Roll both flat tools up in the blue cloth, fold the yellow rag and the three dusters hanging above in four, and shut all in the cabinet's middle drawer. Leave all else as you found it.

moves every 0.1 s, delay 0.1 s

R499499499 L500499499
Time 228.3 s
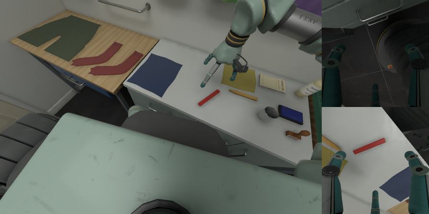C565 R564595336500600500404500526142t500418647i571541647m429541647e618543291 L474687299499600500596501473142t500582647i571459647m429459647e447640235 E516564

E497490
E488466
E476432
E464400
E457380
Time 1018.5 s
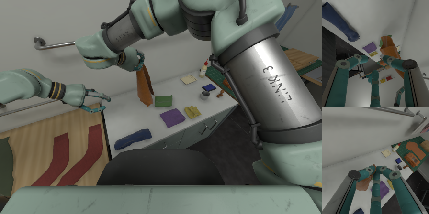C552 R476569374531550581591508460000t500492648i506504648m496505648e520509310 L434599336557575535450497586040t500528647i524486647m476486646e359554258 E500552

R499500507510493489500e492513503
R500500506507495491500e495512504
R501499504505496494500
R501498502503498496500
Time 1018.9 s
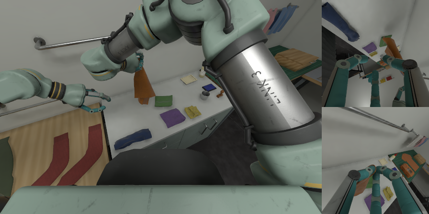C553 R474566366530540587594502467000t500492648i506504648m496505648e518508300 L433596325557575535450497586040t500528647i524486647m476486646e358551248 E500552

hold
hold
hold
hold
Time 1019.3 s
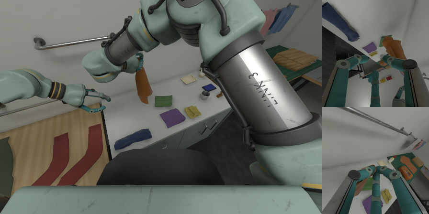C553 R474566366530537588595500468000t500492648i506504648m496505648e517509300 L433596325557575535450497586040t500528647i524486647m476486646e358551248 E500552

hold
hold
hold
hold
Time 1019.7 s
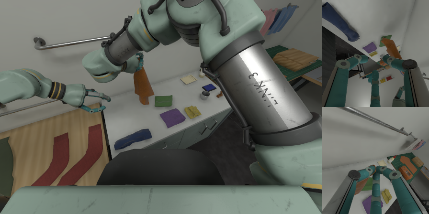C553 R474566366530537588595500468000t500492648i506504648m496505648e517509300 L433596325557575535450497586040t500528647i524486647m476486646e358551248 E500552

R502499498
hold
hold
hold
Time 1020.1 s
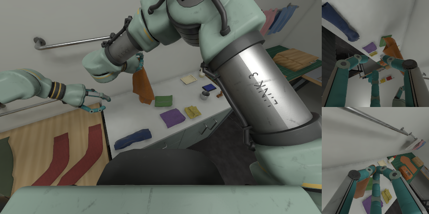C553 R474566366530537588595500468000t500492648i506504648m496505648e517509300 L433596325557575535450497586040t500528647i524486647m476486646e358551248 E500552

hold
hold
hold
hold
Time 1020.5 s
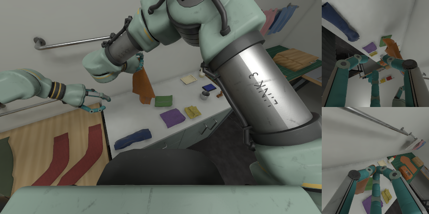C553 R474566366530537588595500468000t500492648i506504648m496505648e517509300 L433596325557575535450497586040t500528647i524486647m476486646e358551248 E500552

hold
hold
hold
hold
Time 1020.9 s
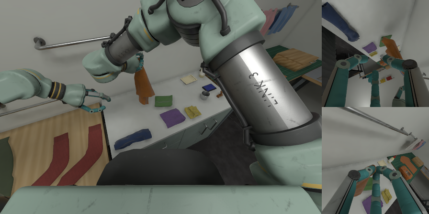C553 R474566366530537588595500468000t500492648i506504648m496505648e517509300 L433596325557575535450497586040t500528647i524486647m476486646e358551248 E500552

hold
hold
hold
hold
